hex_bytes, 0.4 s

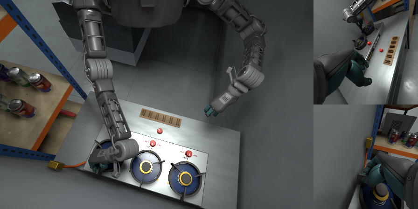R -223 749 21, -17 90 -40, -96 -5 28, 0, tips 15 39 123, 23 53 125, 7 53 125, -10 43 56. L 298 682 285, 8 100 -2, 81 -5 59, 36, tips 15 -22 124, 24 -72 126, 7 -72 126, -10 -40 66. Base. Camera 917, 4 91 41, 100 -4 0

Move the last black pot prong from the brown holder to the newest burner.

7D37F5850800800800FFF800800800800800800800800800800800800800800800800800800A19800800800800800800800800800800800800800800800
